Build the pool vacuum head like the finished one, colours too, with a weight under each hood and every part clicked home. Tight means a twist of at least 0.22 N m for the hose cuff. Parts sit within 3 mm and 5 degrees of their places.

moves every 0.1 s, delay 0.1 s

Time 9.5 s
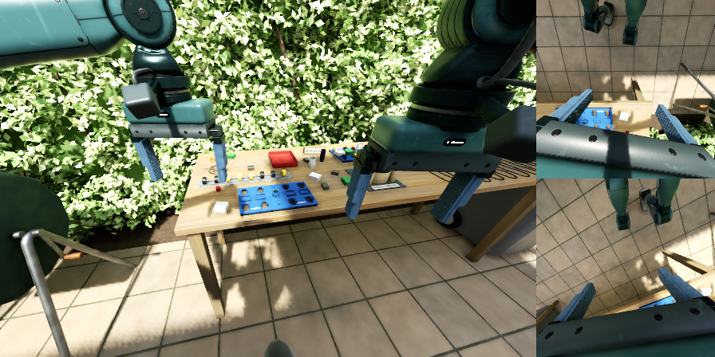C533 R545549299500600499400500504110e614506271 L466546321501600501400501504110e401505287

hold
B503501498
B510502494
B521504489
B532506483
B541508478
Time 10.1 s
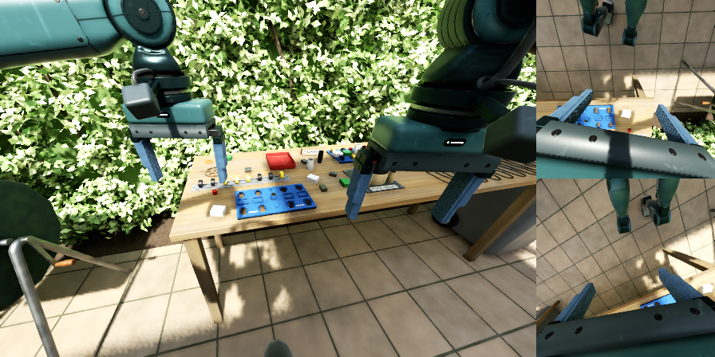C532 R545548299500600500400500504110e614506270 L466546321501600501400500504110e400505285

B548509473
B555510469
B559511467
B564512465
B565512465
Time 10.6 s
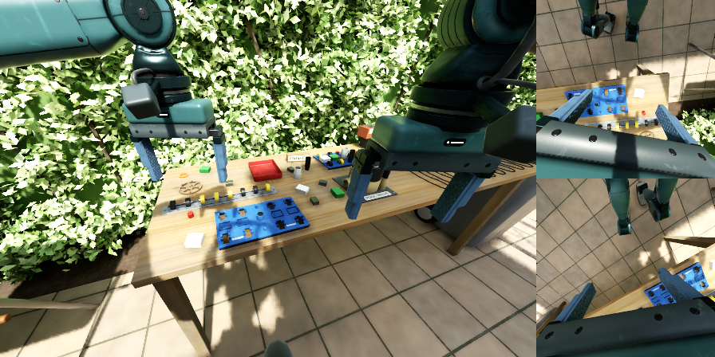C533 R545549299500600500400500504110e614506269 L466546321501600501400501504110e400505282

B566511464
B563511465
B559511467
B554510469
B548509473
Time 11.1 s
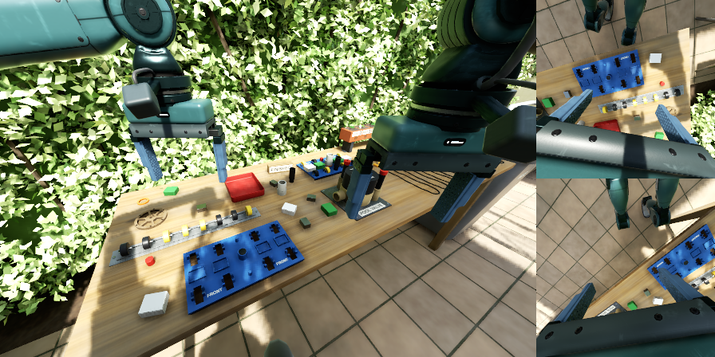C533 R545548299500600499400500504110e614506269 L466546321501600501400501504110e401505282

B540507478
B532506483
B521504488
B511502494
hold
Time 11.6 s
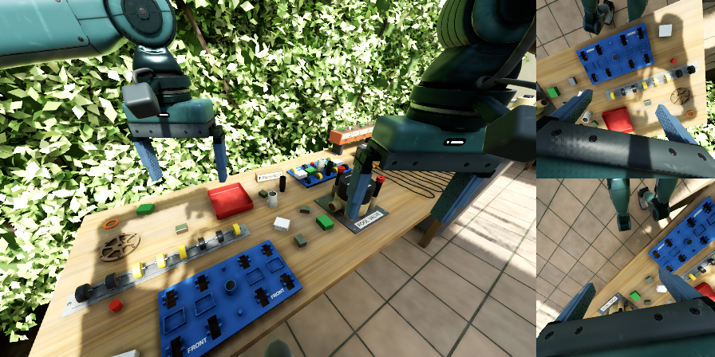C533 R545549299500600499400500504110e614506270 L466546321501600501400501504110e401505285

hold
hold
hold
hold
R506500500 L498504501500499500500
R514501501 L496509504500498500460
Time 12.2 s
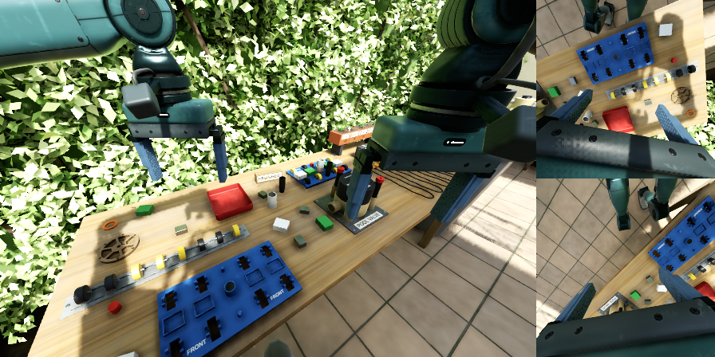C533 R545549299500600499400500504110e614506271 L466546321501600501400501504110e401505287

R528502503 L490520509500496500460
R541502503 L484530514500493500460
R547502504e525523475 L479536518500492500460
R549503504e522523475 L478539520500491500463
R549503504e520523475 L477541520500490500500
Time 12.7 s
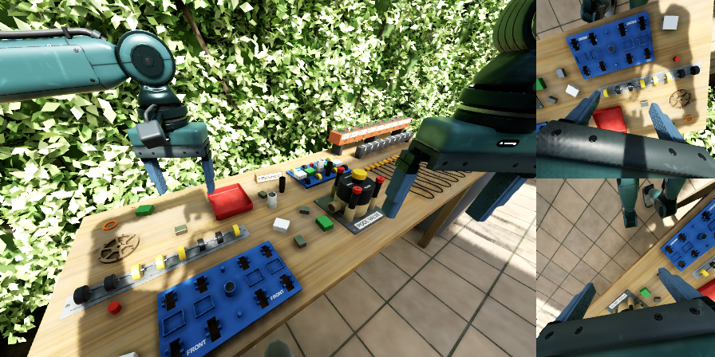C533 R562549301500600500400500503110e624515263 L459558327501600501400501494080e396512287

R545503503 L477542520500490500500
R531501502 L477541519500491500500
R518501502 L477541519500491501500e494515502
R508500501 L477540520500491501500e497513503
L477540520500490500500e497516504
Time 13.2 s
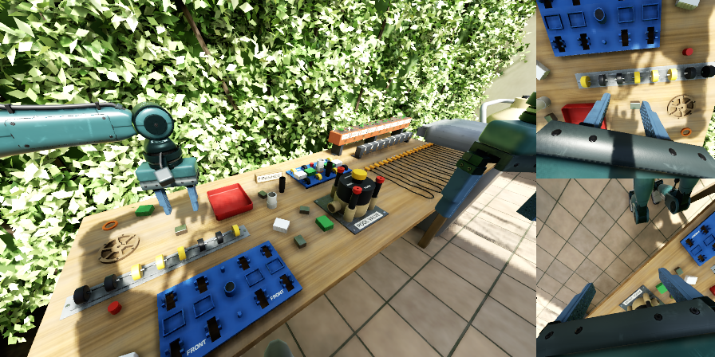C533 R582550303500600500400500503110e631525253 L447581338500600500403500476052e391522288

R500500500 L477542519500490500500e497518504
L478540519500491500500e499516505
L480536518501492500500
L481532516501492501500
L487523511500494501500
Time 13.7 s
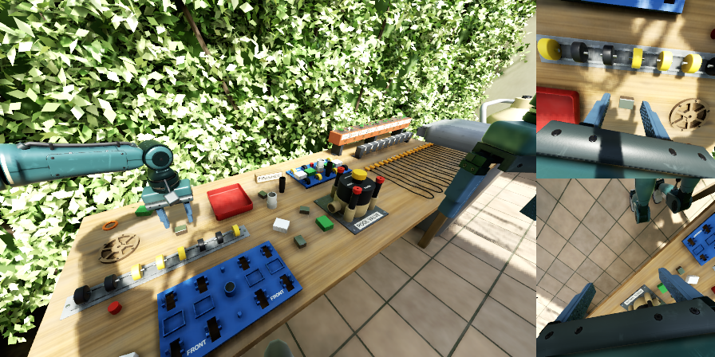C533 R582551303500600500400500503110e631525253 L434603349500600500409500459052e390531291

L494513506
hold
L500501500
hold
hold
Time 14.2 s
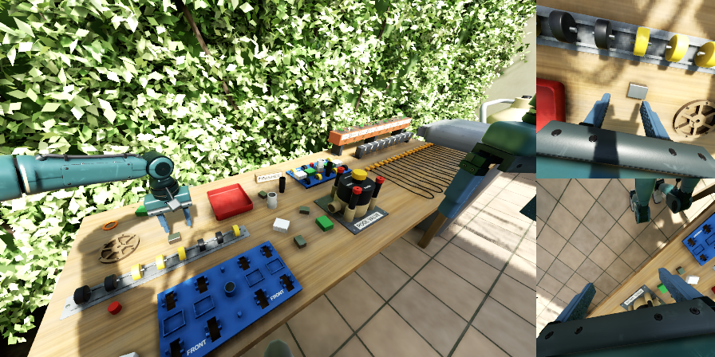C533 R582551303500600500400500503110e631525253 L431610352500600500411500455052e391534293

hold
L499499494500499500500
L497499488
L494500478500498500500
L492500471500498500500
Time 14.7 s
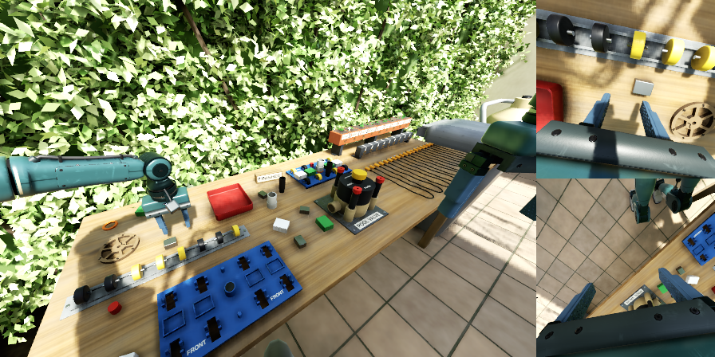C533 R582551303500600500400500503110e631525253 L430610349500600500411500454052e389534291

L494500475500498500500
L497500485e492498489
L499500493e497497495
hold
hold
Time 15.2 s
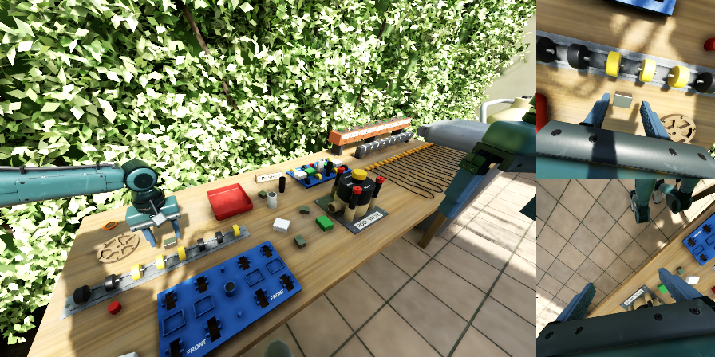C533 R582550303500600500400500503110e631525253 L428610339500600500413500451052e383534283

hold
L500499505500500499500
L500499509
L500503507
L500508502
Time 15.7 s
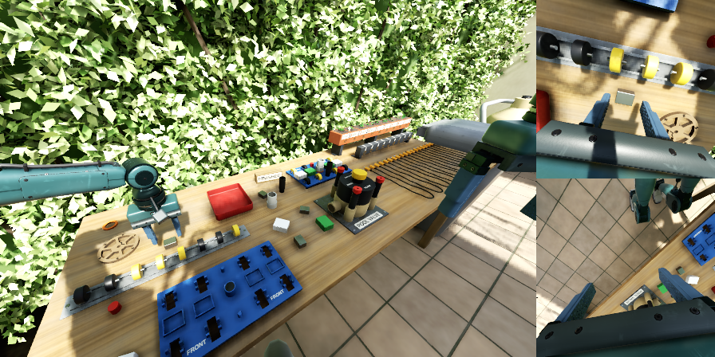C533 R582550303500600500400500503110e631525253 L428609341501600500413501451052e383534284

L499511500
L499511500
L500508500
L500504500
hold
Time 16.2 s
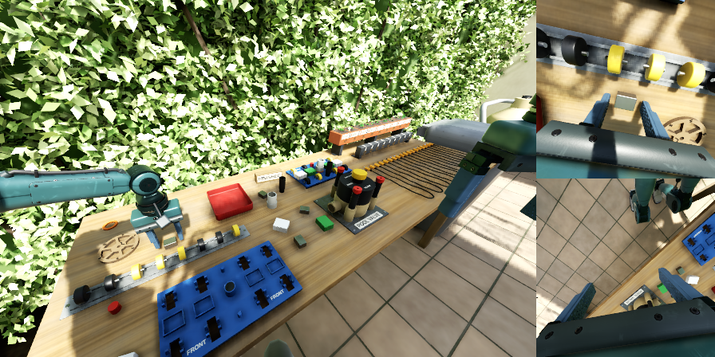C533 R582550303500600500400500503110e631525253 L428614341501600500413500451052e384536285

L500501500
L500500500500500500460
L500500500500500500460
L500500500500500500460
L500500500500500500461
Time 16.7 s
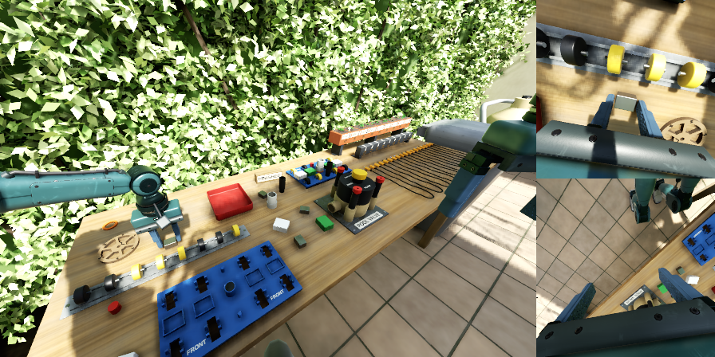C533 R582550303500600500400500503110e631525253 L428615341501600500413500451035e384536286

hold
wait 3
L500491500
L501482499
L505473496
L510470490e498488494
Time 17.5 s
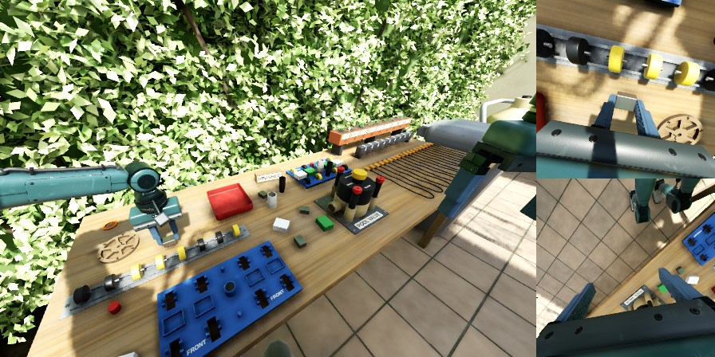C533 R582550303500600500400500503110e631525253 L428611341501600500413500451033e383535285

L519475479e498487493
L527485468e499490495
L532491463500499500500
L534494462
L534498461
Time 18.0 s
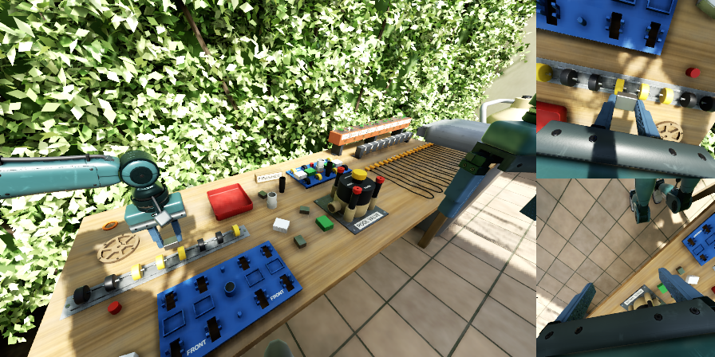C533 R582550303500600500400500503110e631525253 L439600328500600500413500451033e383530282

L534500460499499500500
L535502460e514491514
L534504462e518489517
L531508465
L527511468500499500500
